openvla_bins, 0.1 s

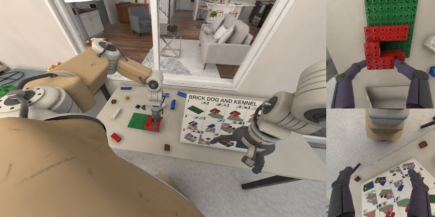R 247 164 386, 0 67 74, -74 -50 45, 126, tips 0 -74 146, 0 74 147. L -34 90 691, 1 66 75, 19 -74 65, 57, tips 0 37 145, 0 -37 146. Base. Head 42 48. Camera 640, 0 -67 -75

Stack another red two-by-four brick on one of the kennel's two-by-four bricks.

128 128 128 128 128 128 255 128 128 128 128 128 128 128 128 128 128 128 128 123 128 129 128 128 126 128 128 128 128 128 128
